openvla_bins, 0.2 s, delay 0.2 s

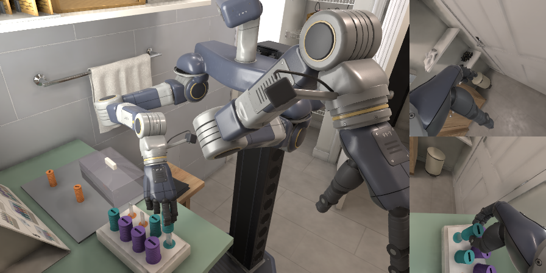R -97 203 768, -2 87 49, 29 48 -83, 24, tips 16 28 124, 23 66 125, 6 66 125, -10 43 56, -22 42 51. L 187 122 355, -2 86 52, -43 -48 77, 96, tips 15 12 123, 21 -106 124, 4 -106 125, -13 -107 122, -28 -104 102. Base. Camera 736, 3 -86 -51

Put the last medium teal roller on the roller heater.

128 130 129 128 129 127 22 128 128 128 128 128 128 128 128 128 128 128 128 128 128 128 128 128 128 128 128 128 255 128 128 128 128 128 128 128 128 128 128 128 128 128 128 128 128 128 128
